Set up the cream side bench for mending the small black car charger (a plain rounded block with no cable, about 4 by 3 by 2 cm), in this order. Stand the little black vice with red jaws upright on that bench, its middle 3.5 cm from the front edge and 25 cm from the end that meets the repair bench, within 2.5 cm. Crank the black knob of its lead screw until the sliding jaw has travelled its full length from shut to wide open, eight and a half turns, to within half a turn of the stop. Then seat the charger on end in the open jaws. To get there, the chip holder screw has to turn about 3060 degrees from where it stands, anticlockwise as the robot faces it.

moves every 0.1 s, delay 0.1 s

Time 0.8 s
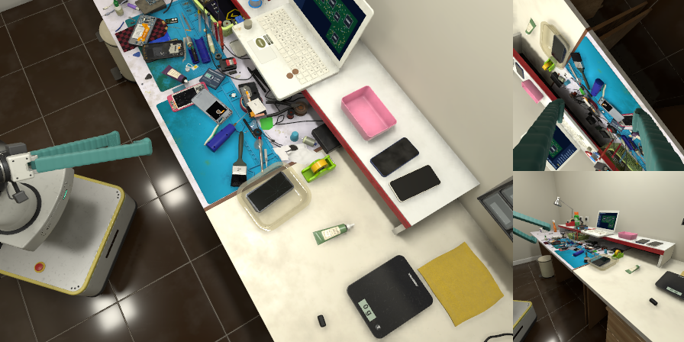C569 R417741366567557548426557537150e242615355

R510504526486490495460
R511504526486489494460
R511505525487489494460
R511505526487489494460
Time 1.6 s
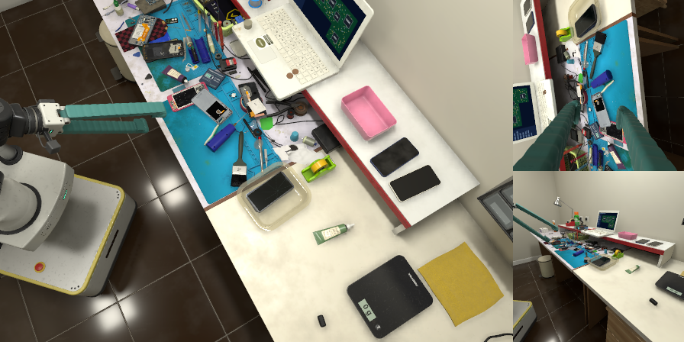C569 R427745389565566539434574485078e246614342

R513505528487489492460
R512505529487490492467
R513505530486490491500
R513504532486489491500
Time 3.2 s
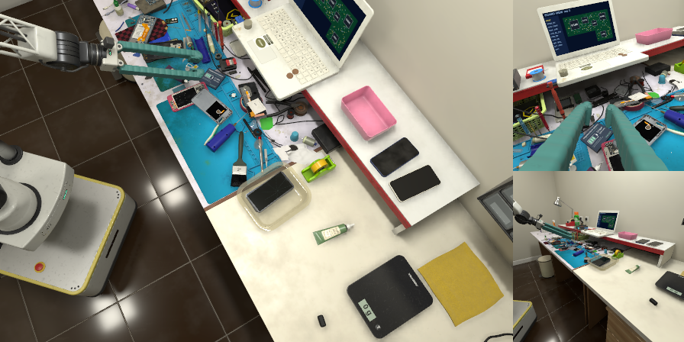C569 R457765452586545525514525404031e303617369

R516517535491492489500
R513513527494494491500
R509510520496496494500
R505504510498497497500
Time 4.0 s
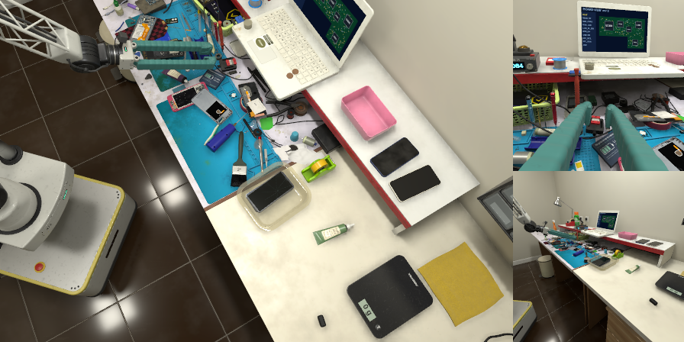C569 R464772468589535529528507404031e321626390

R505503501
R511506503
R518510506
R524513508
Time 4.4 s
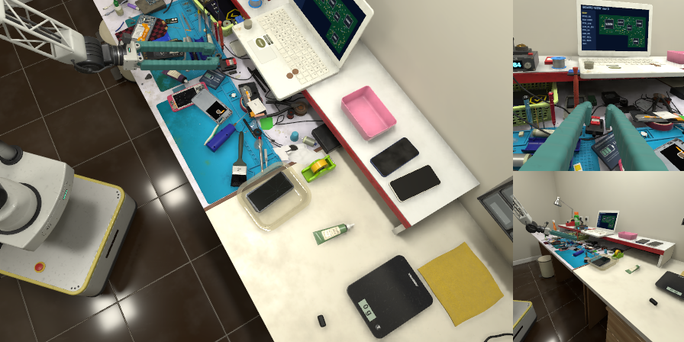C569 R468774469589535529528508404031e324627392

R527515508
R527514509
R525514509
R525513510
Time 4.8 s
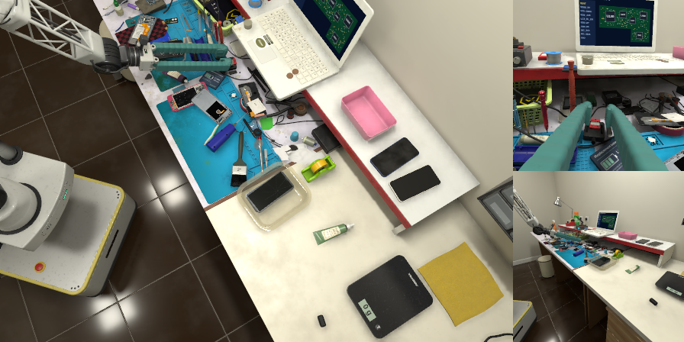C569 R479780473589535529528508404031e334632398

R520511508
R514508505
R509506503
R506506503
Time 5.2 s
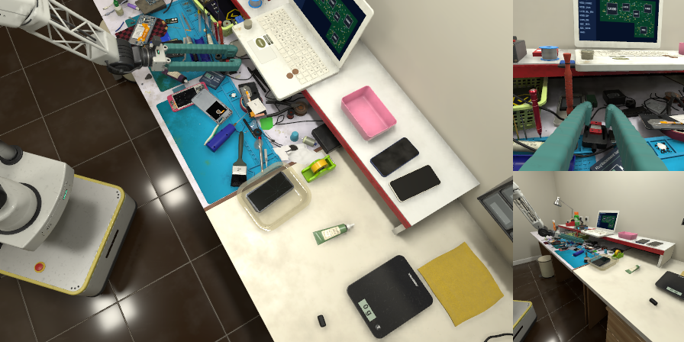C569 R487785476589535529528508404031e342637402

R504506503
R503506502
R502503501
hold
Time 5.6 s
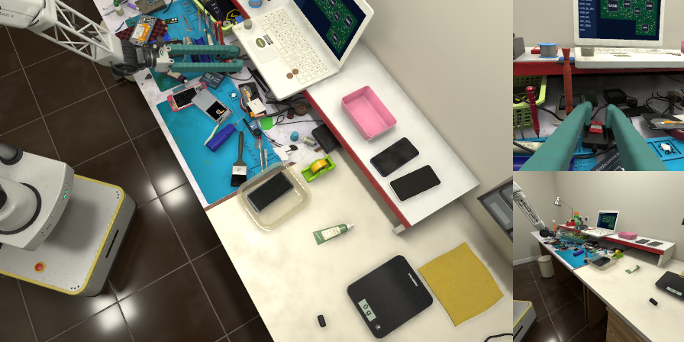C569 R489787477589535529528507404031e345639404

hold
hold
hold
R499500500500500500486
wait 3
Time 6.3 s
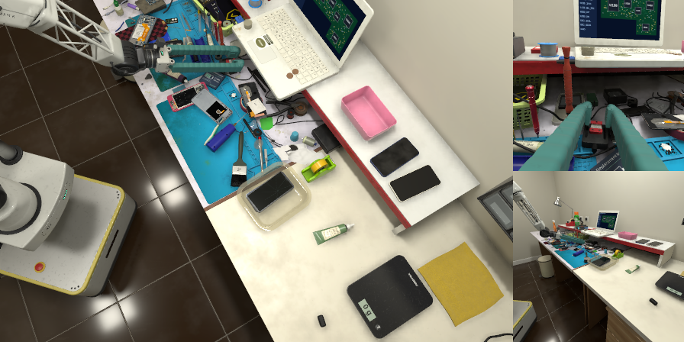C569 R489787477589535529528507404031e345640404

hold
hold
hold
hold
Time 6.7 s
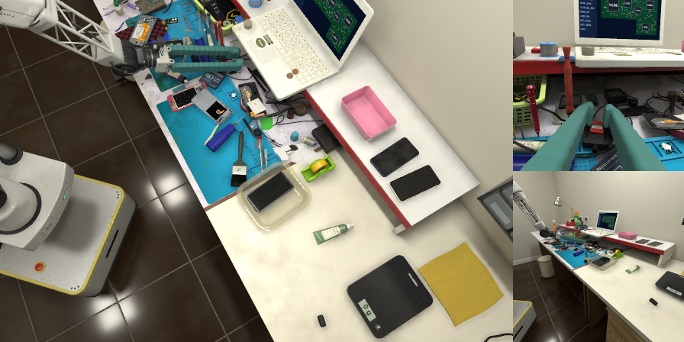C569 R489787477589535529528507404022e345640404

R500498500
R500495500
R500492500
R500491499
R497488498
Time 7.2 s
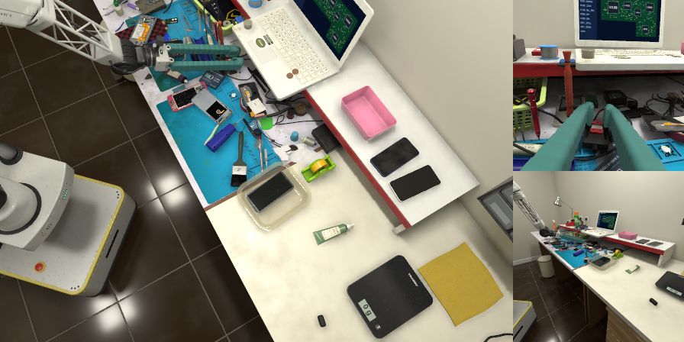C569 R489785477589535529528507404022e344639404

R491483497500500499500
R484481495499500498500
R478484493498500498500
R476486492497500497500
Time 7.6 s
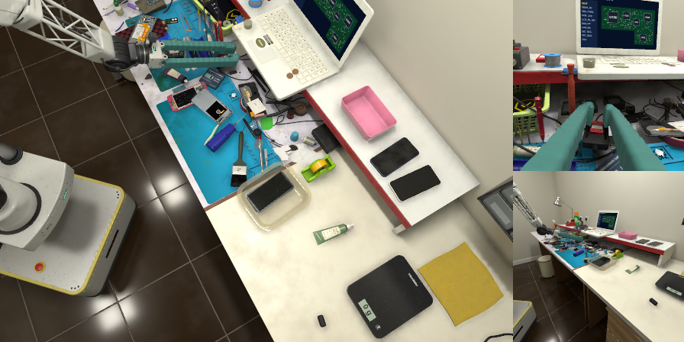C569 R484779476590534529529506404022e338635400

R475486492497500497500
R478488493498500498500
R484491495498500498500
R491495497
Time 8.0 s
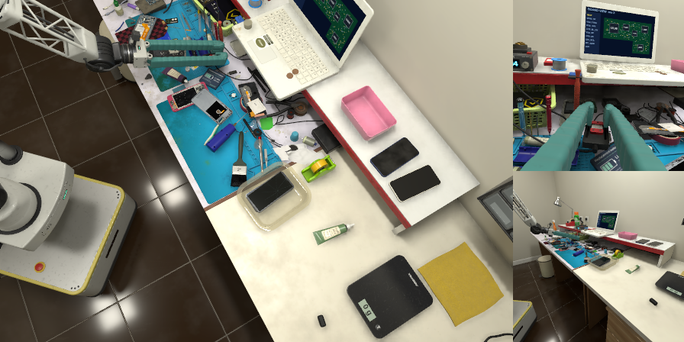C569 R474773473591531528529501404022e330631397

R496498499
hold
hold
hold
R500497493
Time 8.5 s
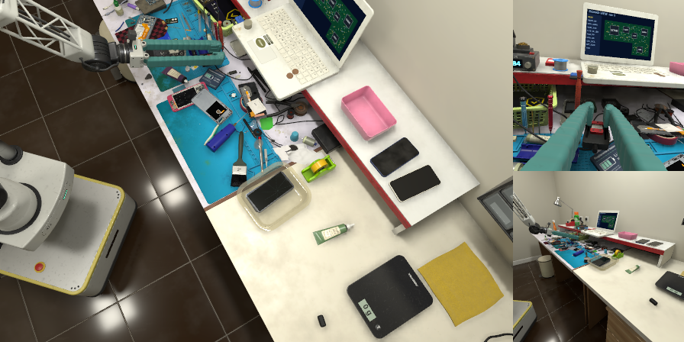C569 R472772472591530528529500404022e328630397

R500495484
R501492472500499500500
R502490462500498500500
R503489452500498501500
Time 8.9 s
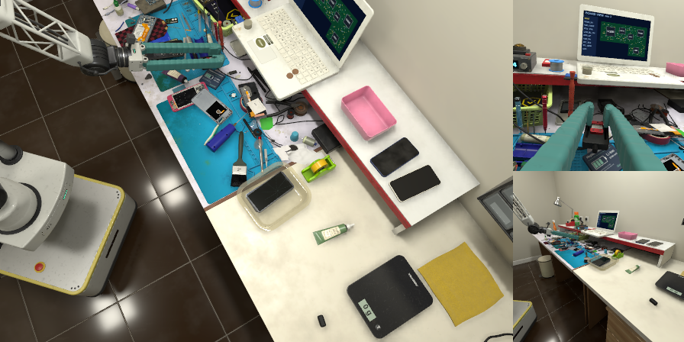C569 R472771466591530528530500405022e327628392

R505489446500499501500
R506491444500499501500
R507492446
R508494448499500500500
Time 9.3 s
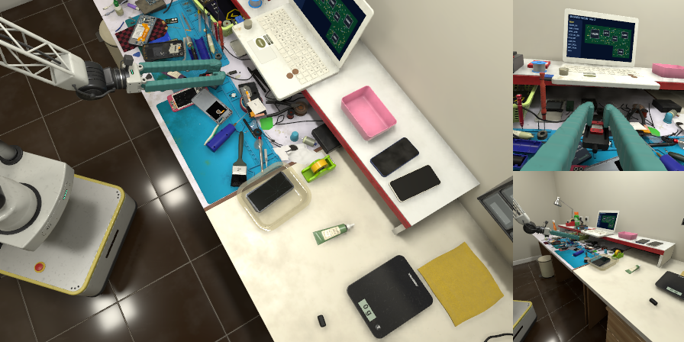C569 R474766444589531533534501406022e324623375

R508495450499500500500
R509497451500500500500
R508498452500499500500
R509499453
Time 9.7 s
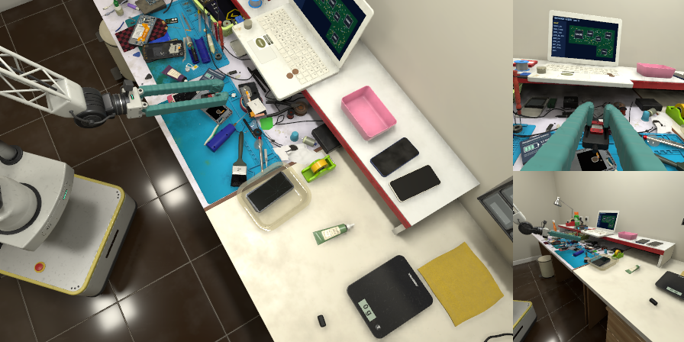C569 R477764422588531535536501407022e323621362

R510499453500500500500
R511499454500500500500
R510499453500499500500
R510499453
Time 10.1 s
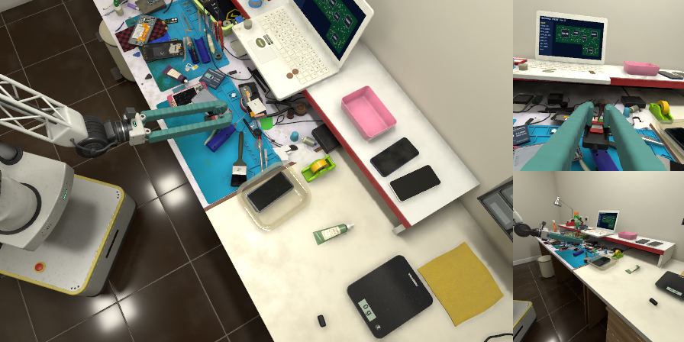C569 R481764401587531538539502408022e325620351

R510500453499500500500
R510500452499500500500
R511499451500499500500
R512499449500499500500
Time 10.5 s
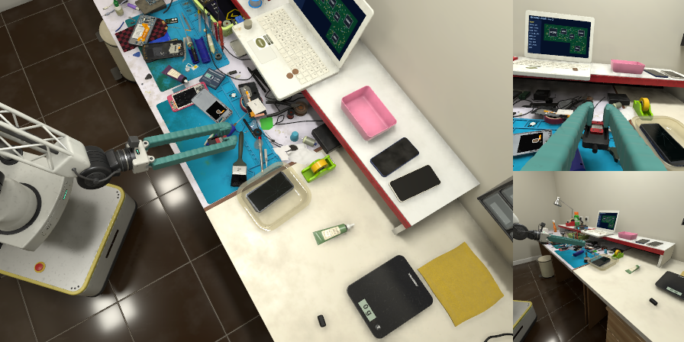C569 R485764381586531540542502409022e328621341

R511500447500499500500
R511500445
R512499445500499500500
R513499444499499500500
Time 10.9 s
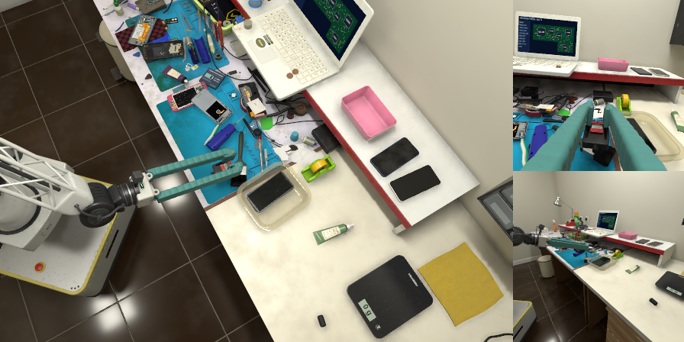C569 R490764358585531543545503411022e333623328

R512500444499499500500
R512501444500500500500
R512502445500499500500
R513505446
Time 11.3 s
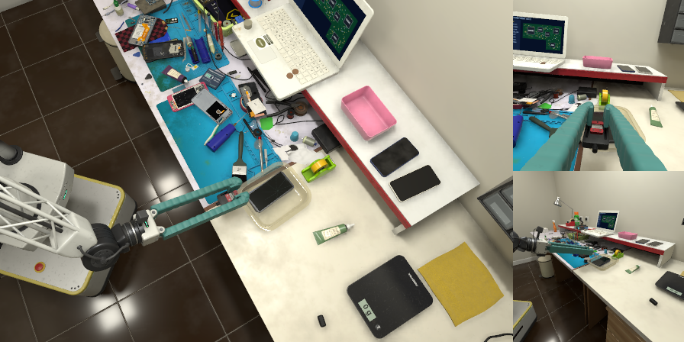C569 R495764333583531546548503412022e338627315

R513509445500500500500
R514513446500500499500
R514516447
R514520449
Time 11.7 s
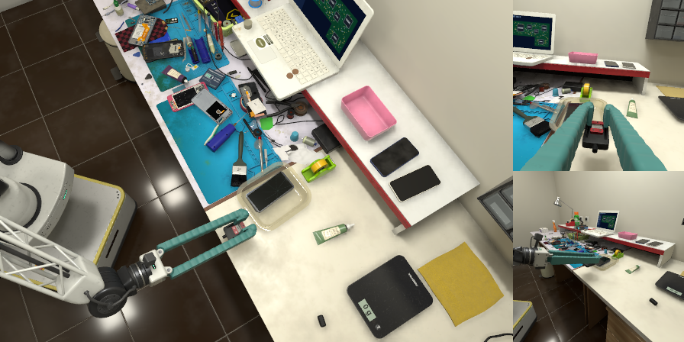C569 R501768309581531549550503414022e346634299

R513522451500501500500
R512524457
R510522464
R508517475
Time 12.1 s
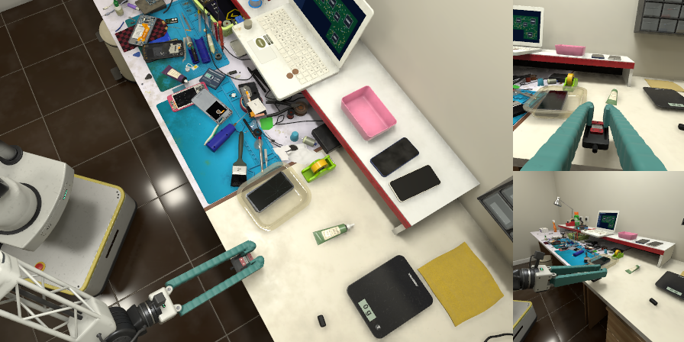C569 R506778288581531550551503414022e355644283

R505511483
R502505492
R501501498
hold
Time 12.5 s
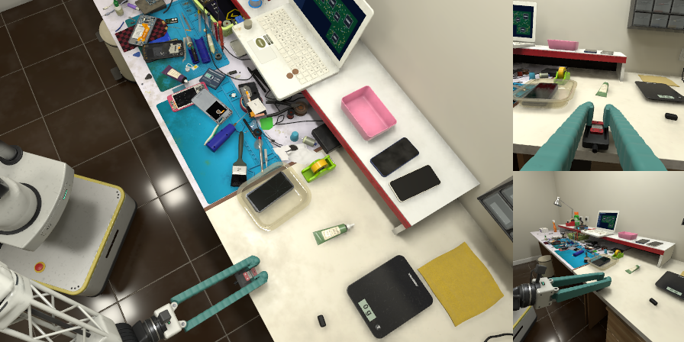C569 R509783280582531549550503414022e359650277

hold
hold
R499502500500500499500
R499504499501500498500
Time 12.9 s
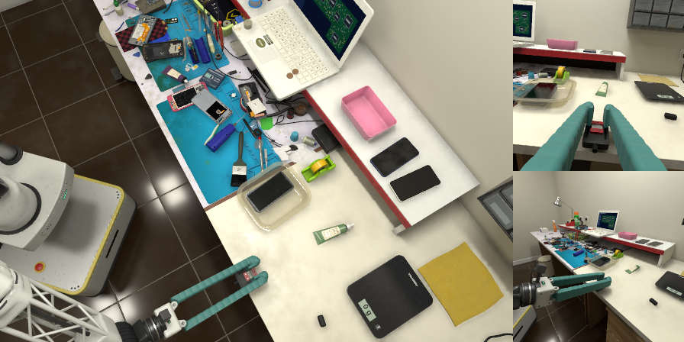C569 R509783280582531548550503413022e359649277

R499505499501500498500
R499505500501500498500
R499505500
R500505500
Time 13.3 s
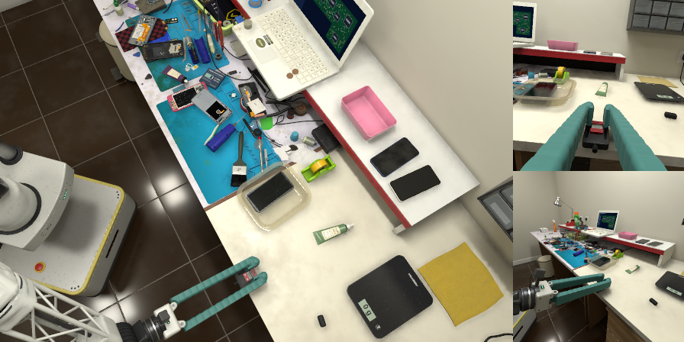C569 R508785280583528549550502413022e361651275

R500505500
R500505500500500500500
R500505500
R500505500
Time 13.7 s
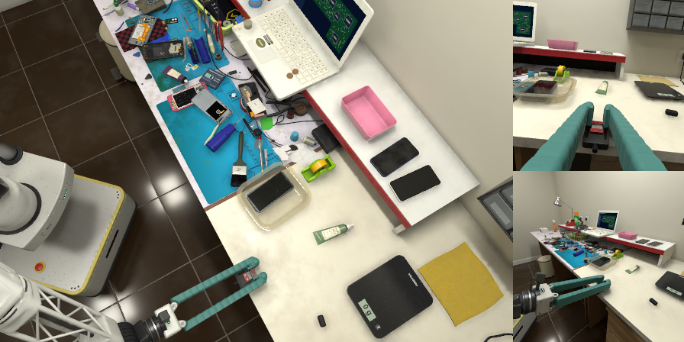C569 R508787280583528549550502413022e362653274

R500500500
hold
hold
hold
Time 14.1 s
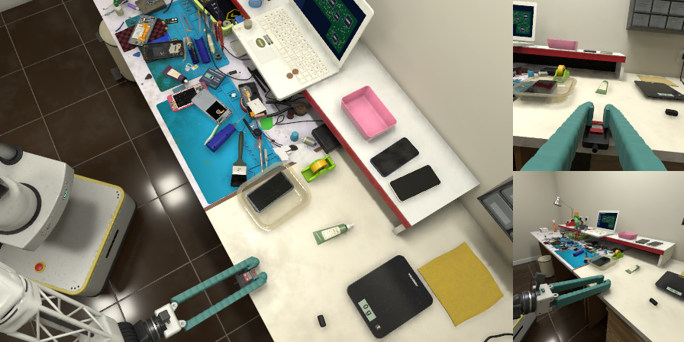C569 R508787280583528549550502413022e362653274

hold
hold
R500500500500500500511
hold
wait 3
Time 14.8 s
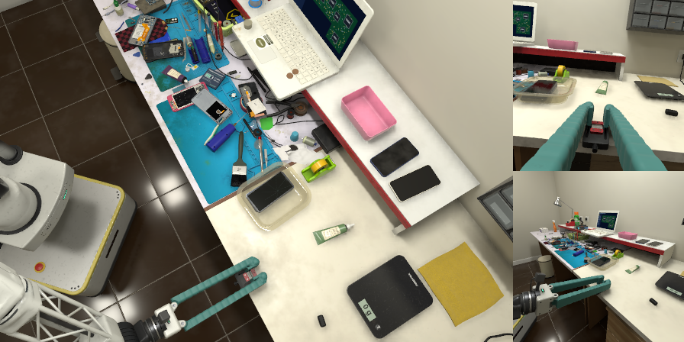C569 R508787280583527549550502413024e362653274

hold
R499498499
R498494499
R496491498
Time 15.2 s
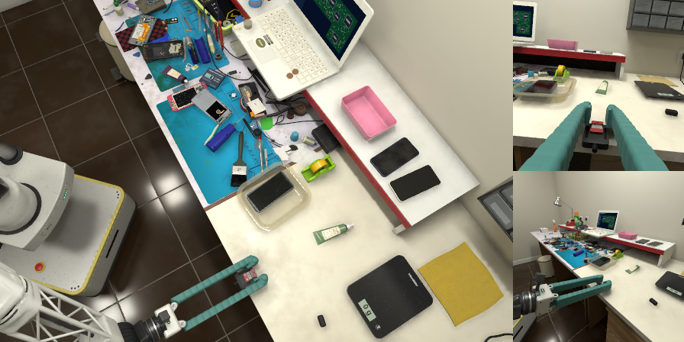C569 R508787280583528549550502413033e362653274

R495490497
R491490495
R485489491
R478490488
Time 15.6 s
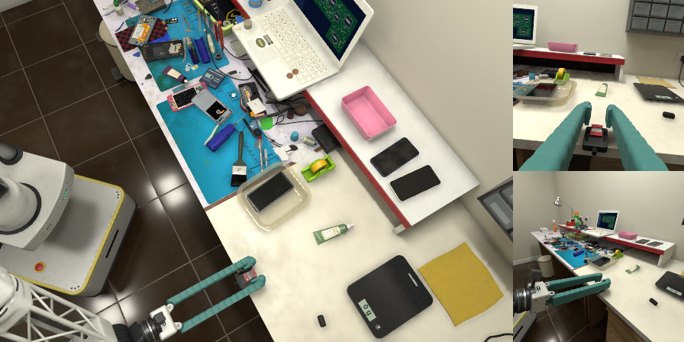C569 R506783279583528548550502413033e359650275

R474493486501500500500
R472496484507501503500
R472499485518504507500
R474501487529506511500
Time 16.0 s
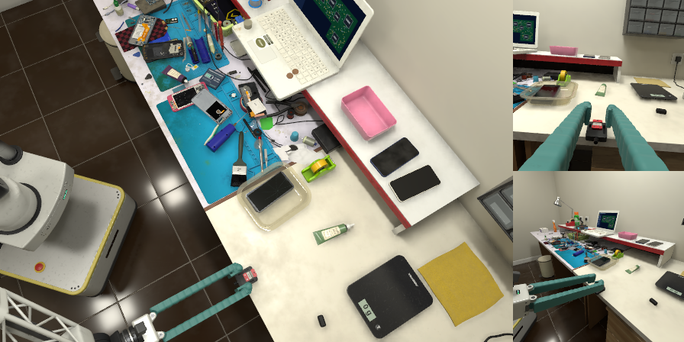C569 R495780273583527548548507413033e351647272

R479503491536507514500
R484504493538506516500
R487504495539505516500
R489505495540504516500
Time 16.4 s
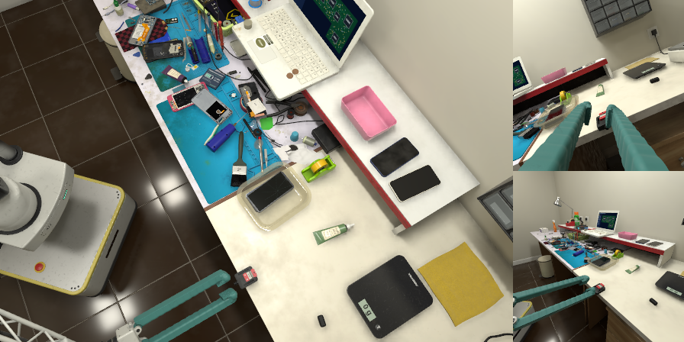C569 R485781268584519550533556424033e350651263

R492506497540504516500
R494507498539503517500
R497509500539501517500
R500510501539500517500
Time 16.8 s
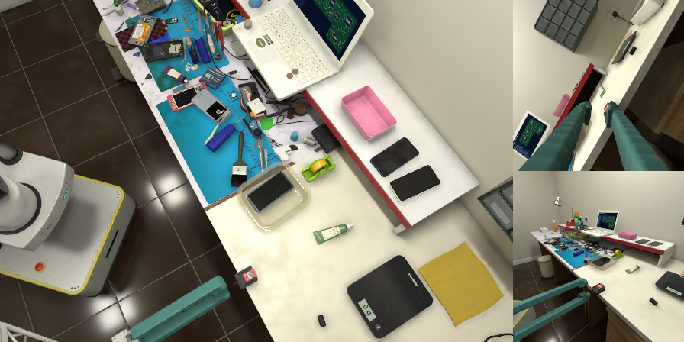C569 R481783267584509553509595469033e353659254

R504511502539500517500
R505512504539499517500
R506513505539498517500
R506511504535498515500
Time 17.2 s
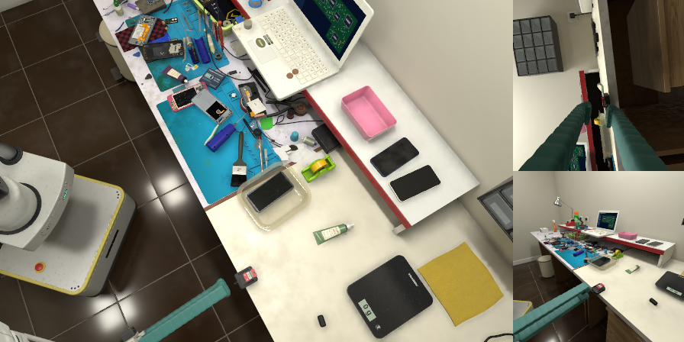C569 R483788268583500555483595527033e361670246

R505508502526498511500
R503505501517498507500
R501502501508499503500
hold
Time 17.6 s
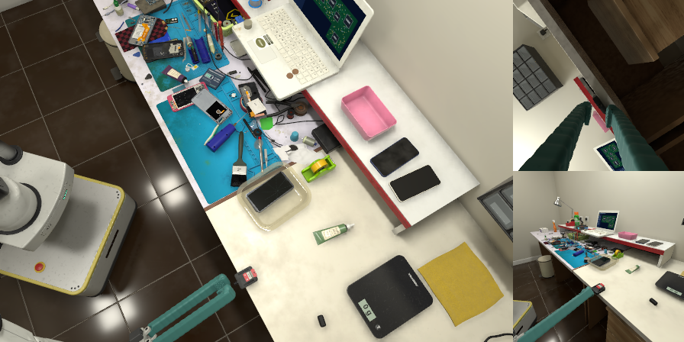C569 R485792269582492556466572561033e368680241

hold
R503499502499501500485
R506499505
R507499506500502500500
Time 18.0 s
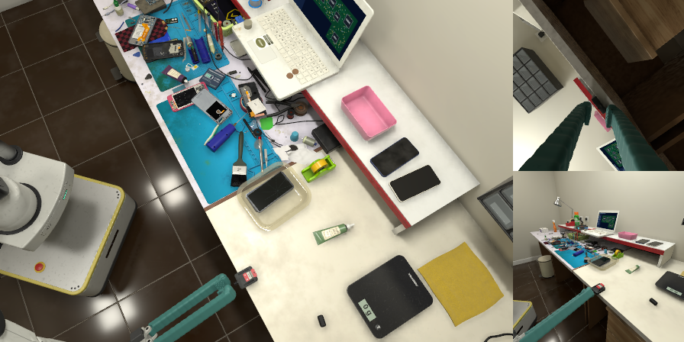C569 R485792269583491556466571562033e368680242

R507500505500502500500
R507500505
R507500504
R505500502
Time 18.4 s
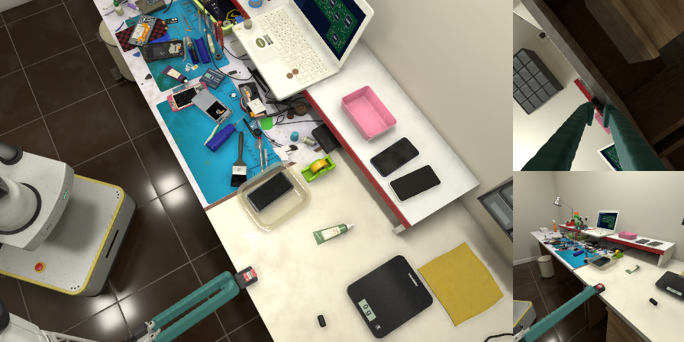C569 R488792271584491554467571562018e370679244

R503500501
R502500501
R502500501
hold
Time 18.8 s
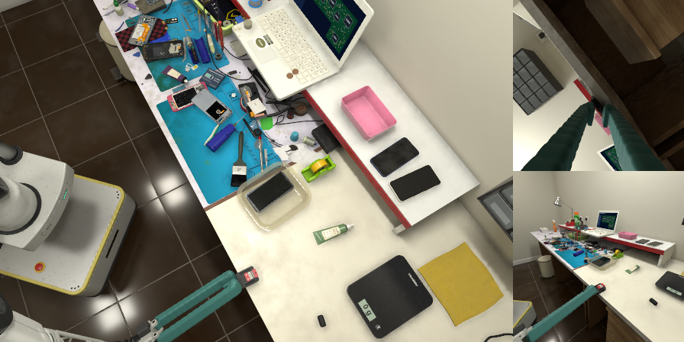C569 R490792272584492554467571562018e371680245

hold
hold
R500500501500500500482
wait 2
R500500500
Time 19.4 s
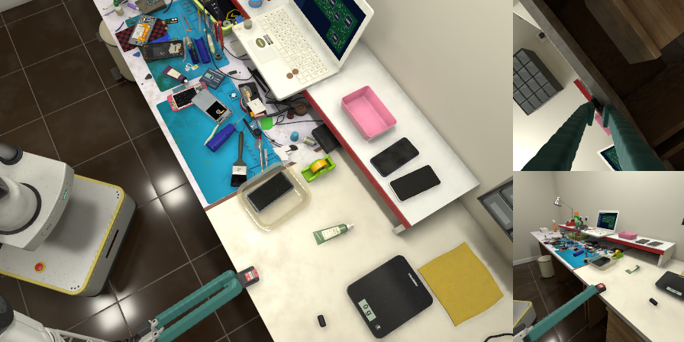C569 R490792272584491554467571562017e372680245

hold
hold
hold
hold
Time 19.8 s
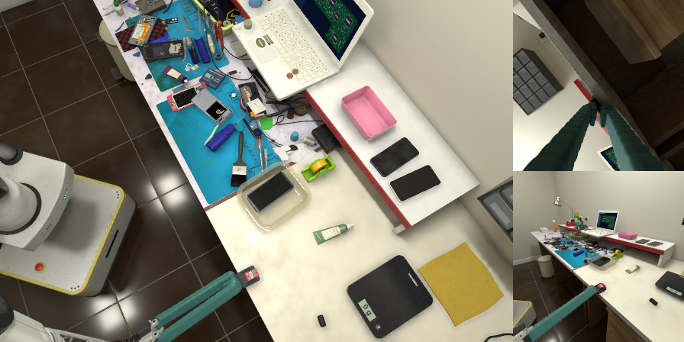C569 R490792272584491554467571562007e372680245

R500500501494500497500
R499499501484500492500
R499500501475500487500
R499501501468500483500
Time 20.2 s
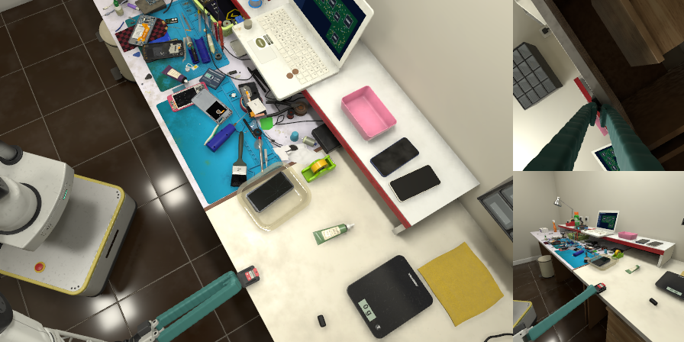C569 R490792273583493555471579554007e371679245

R499503501463500481500
R499502501462500480500
R500502500462500480500
R500503500462500480500
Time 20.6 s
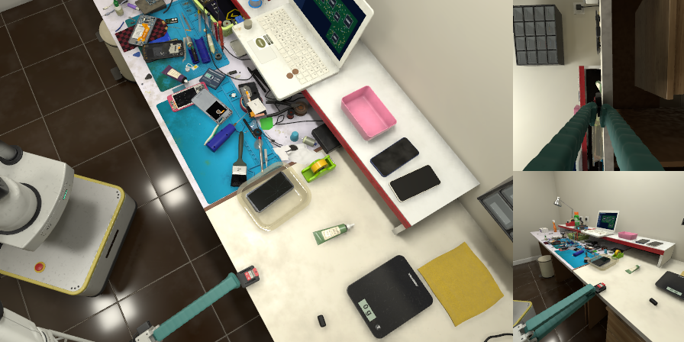C569 R490793273582499557497600506007e368675247

R500503499463500480500
R501503499463501480500
R501503498464501481500
R500502498465500482500
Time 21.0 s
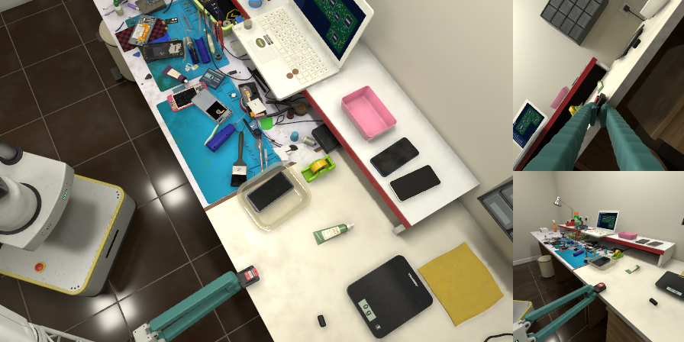C569 R490794273583506556526584452007e366670250

R501501498465500482500
R501501498466500482500
R501501498467500483500
R501502497467500483500
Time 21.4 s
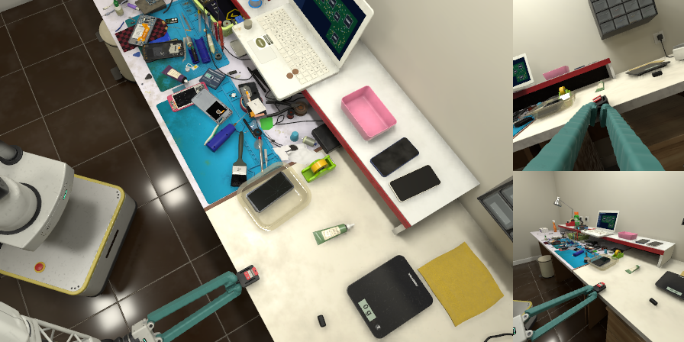C569 R490795272585510551543539419007e364666254

R502501497467500483500
R502500498467500482500
R501499498467501482500
R501499497467501482500
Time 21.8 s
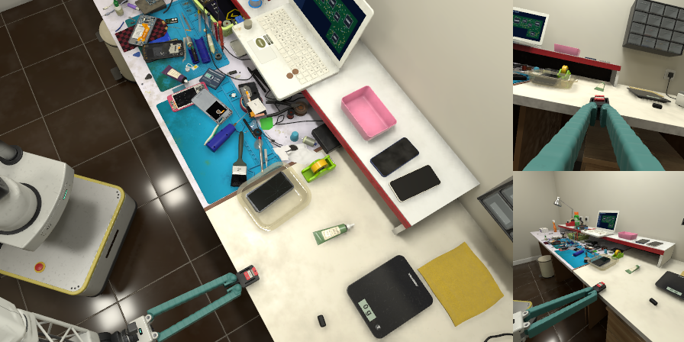C569 R491796270588512545547484413007e363664256

R501498498467500482500
R501498498467500482500
R501498498468500482500
R501497498468500482500
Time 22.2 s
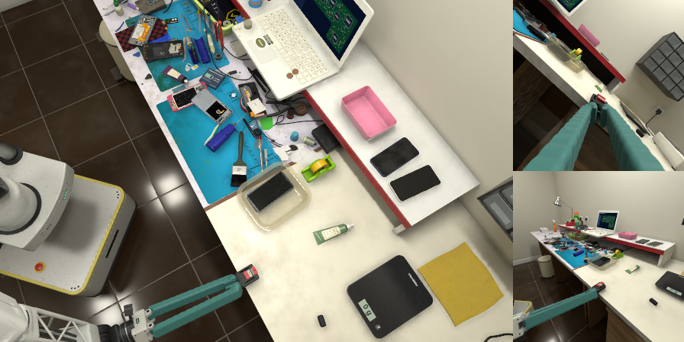C569 R491795269591509540535433434007e364664257

R500497498467500482500
R500497499467500482500
R500497500467500482500
R500497500466500481500
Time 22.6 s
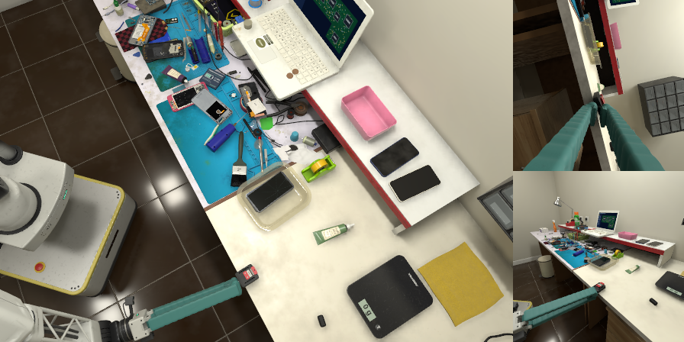C569 R492794269593504536513404476007e366667256

R500497500466499481500
R500497501466499481500
R499497501466500481500
R499497501466500481500
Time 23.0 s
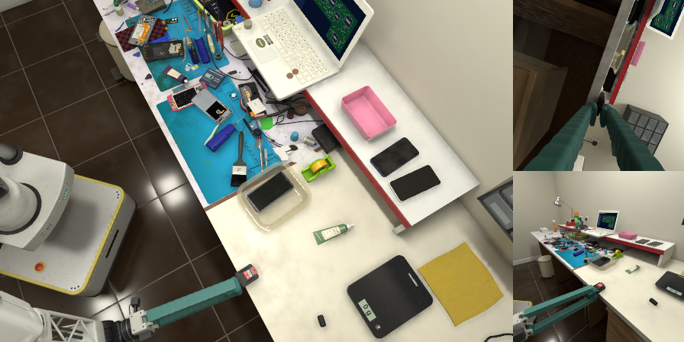C569 R492793269593497537486405527007e369671253

R499497501466500481500
R499497501465500481500
R498498502464500480500
R498499503464500480500
